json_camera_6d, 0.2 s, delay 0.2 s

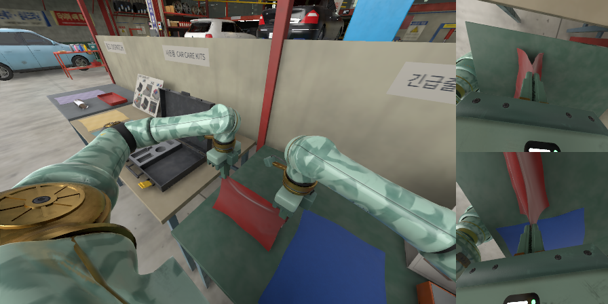R 158 171 426, 0 79 62, 67 -46 59, 3. L -10 79 541, 1 78 62, 68 -46 57, 3. Base. Head 40 38. Camera 561, 0 -79 -62
{"right": {"position": [0.158, 0.171, 0.426], "rotation": [-0.747, -0.412, 0.522, 0.665, -0.457, 0.591], "gripper": 0.003}, "left": {"position": [-0.010, 0.079, 0.541], "rotation": [-0.736, -0.416, 0.534, 0.677, -0.460, 0.575], "gripper": 0.003}, "base": [0.000, 0.000, 0.000], "head": [0.698, 0.663]}

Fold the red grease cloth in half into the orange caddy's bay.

{"right": {"position": [0.148, 0.120, 0.320], "rotation": [-0.519, -0.523, 0.676, 0.855, -0.314, 0.412], "gripper": 0.004}, "left": {"position": [0.030, 0.002, 0.467], "rotation": [-0.507, -0.526, 0.682, 0.862, -0.315, 0.398], "gripper": 0.004}, "base": [0.000, 0.000, 0.000], "head": [0.698, 0.663]}
